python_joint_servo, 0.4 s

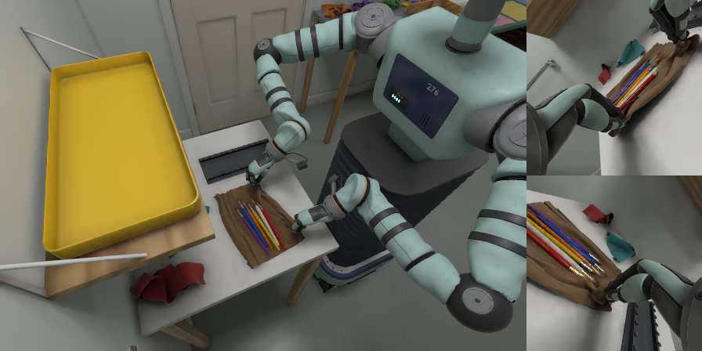R joints 69 45 -82 115 48 -94 125, 489 -90 39, 13 0 -99, 99 0 13, 0, tips 11 37 105, 18 42 105, 3 37 105. L joints 57 48 -80 126 34 -100 129, 440 92 36, 24 -7 -97, -97 2 -24, 0, tips 11 -31 105, 19 -37 104, 7 -40 106. Torso joints 227. Base. Camera 673 336 709, -26 -53 -80, -91 40 3
right.servo_j([1.203, 0.793, -1.433, 2.011, 0.838, -1.649, 2.173])
right.gripper.move(0.000)
right.move_thumb(0.011, 0.037, 0.105)
right.move_index(0.018, 0.042, 0.105)
right.move_middle(0.003, 0.037, 0.105)
left.servo_j([1.003, 0.830, -1.397, 2.205, 0.591, -1.748, 2.255])
left.gripper.move(0.000)
left.move_thumb(0.011, -0.031, 0.105)
left.move_index(0.019, -0.037, 0.104)
left.move_middle(0.007, -0.040, 0.106)
torso.move(0.227)
base.move(0.000, 0.000, 0.000)

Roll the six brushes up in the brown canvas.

right.servo_j([1.147, 0.791, -1.445, 2.098, 0.771, -1.757, 2.263])
right.move_thumb(0.015, 0.055, 0.098)
right.move_index(0.016, 0.028, 0.099)
right.move_middle(0.004, 0.033, 0.103)
left.servo_j([0.991, 0.801, -1.388, 2.196, 0.614, -1.819, 2.274])
left.gripper.move(0.001)
left.move_thumb(0.014, -0.052, 0.097)
left.move_index(0.016, -0.028, 0.099)
left.move_middle(0.005, -0.032, 0.102)
